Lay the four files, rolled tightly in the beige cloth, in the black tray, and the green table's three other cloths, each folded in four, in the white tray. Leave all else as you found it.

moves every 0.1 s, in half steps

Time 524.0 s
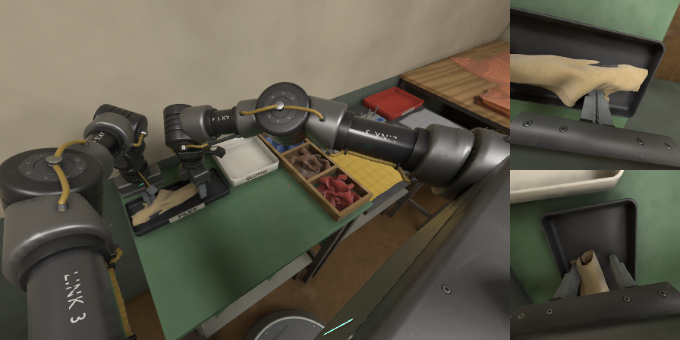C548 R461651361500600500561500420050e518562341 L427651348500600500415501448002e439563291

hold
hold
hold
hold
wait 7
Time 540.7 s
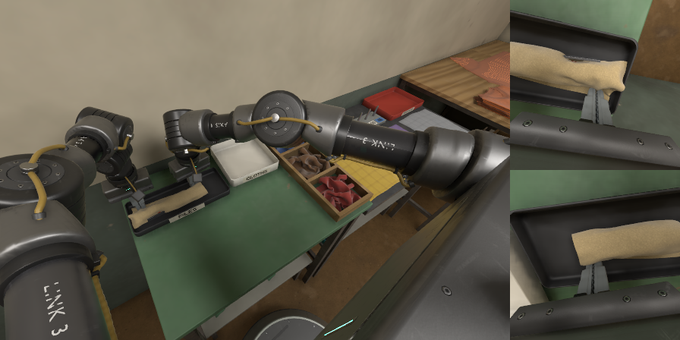C548 R456652367495600505423500436001e516564338 L421650343500600499415500448002e435562287

hold
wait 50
R501496503 L501494503
R502488504501498498500 L500488504502500501500
R503480507e498492499 L503482507
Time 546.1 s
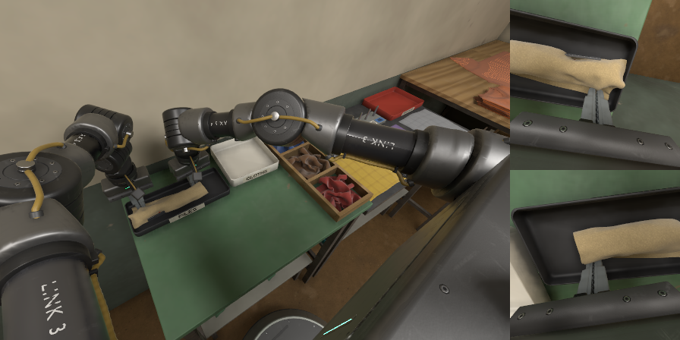C548 R456650367496600506424500435001e516563338 L421649344500600500415500448002e435561287

R506474506e501490503 L505478503
R507472504498500499500e503482507 L510476504
R511472505e507478512 L511474505e499474497
R512474503497500498500e506478513 L512474503e500470500
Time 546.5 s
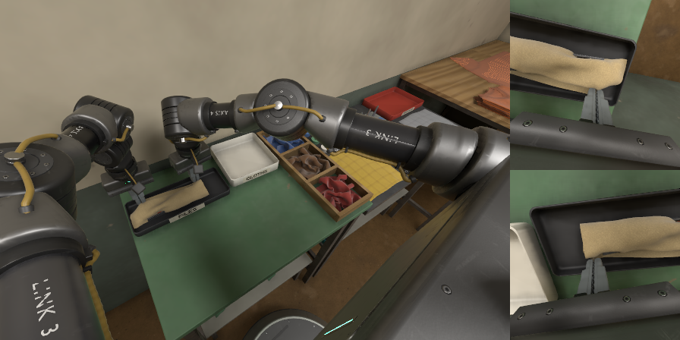C548 R457644368496600505424500435001e517560340 L422644345500600500415500448002e434557287

R513472501e507480514 L514474500e497472493
R517472496498500496500 L515474495e491476492
R519472493 L516476494e490472489
R515476491 L514478493e494474491
